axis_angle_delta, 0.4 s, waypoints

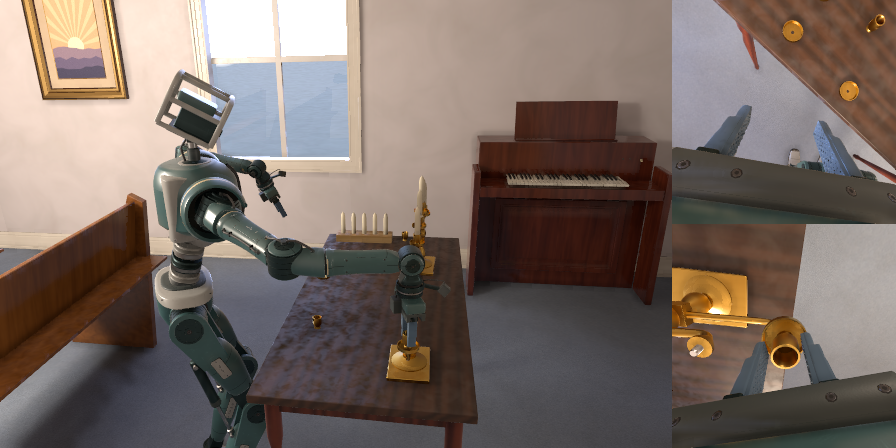R 451 -622 203, -1 0 -100, -18 -98 1, 39. L 378 388 237, 41 -1 -91, -1 -100 1, 73. Base. Camera -88 -1654 930, 31 89 -34, 94 -34 -3

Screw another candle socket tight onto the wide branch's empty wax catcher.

right position: 0.0 -0.1 0.0; rotation: 0.02 0.00 1.00 51.5
base: 0.0 0.0 0.0
